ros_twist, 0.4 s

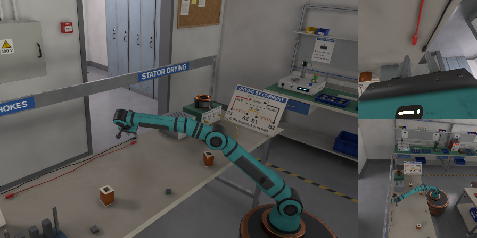R 864 594 71, 35 -51 -78, 83 56 1, 40. Base. Camera -643 1427 949, 72 -57 -40, -60 -80 6

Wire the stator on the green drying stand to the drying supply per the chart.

twist: {linear: {x: 0.010, y: -0.009, z: -0.094}, angular: {x: 0.00, y: 0.00, z: 0.00}}
gripper: {position: 0.045}
cmd_vel: {linear: {x: 0.000, y: 0.000}, angular: {z: 0.000}}
